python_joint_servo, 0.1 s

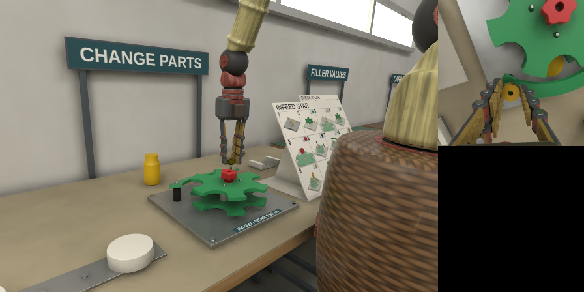R joints 24 13 42 98 0 26 -164, 475 -193 921, 0 0 -100, 64 77 0, 27. Torso joints 310. Base. Camera 182 525 1140, 41 -88 -23, -90 -43 2
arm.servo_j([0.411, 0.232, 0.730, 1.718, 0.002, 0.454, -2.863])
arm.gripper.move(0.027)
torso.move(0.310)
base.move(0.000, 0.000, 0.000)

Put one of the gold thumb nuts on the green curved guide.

arm.servo_j([0.414, 0.242, 0.733, 1.712, 0.003, 0.449, -2.858])
arm.gripper.move(0.019)
